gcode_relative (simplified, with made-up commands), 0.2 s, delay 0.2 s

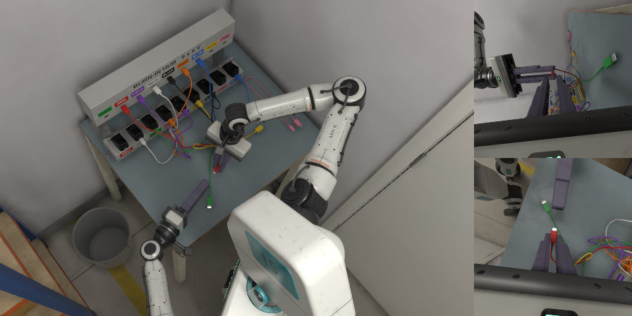R 300 -367 899, 5 20 -98, 97 -25 0, 12. L 319 -292 893, -24 -97 0, 0 0 -100, 16. Base. Camera 185 185 2254, 5 -40 -91, -93 -35 10

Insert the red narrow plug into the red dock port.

T1 G91 G1 X0.0 Y0.0 Z0.0 A0.0 B0.0 C0.0 S0.0
T2 G91 G1 X1.1 Y5.8 Z0.8
